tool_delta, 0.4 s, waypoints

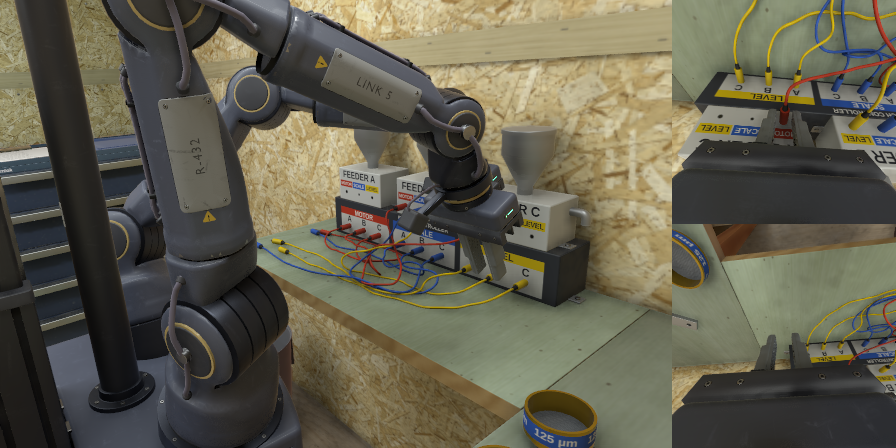R 194 260 613, 33 91 26, -61 -1 79, 22. L 250 274 851, 33 91 26, -62 0 79, 22. Base. Camera 1180, -1 30 96, 100 5 0

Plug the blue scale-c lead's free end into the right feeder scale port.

R500500500500500500501 L506502487500499500500 B500500500
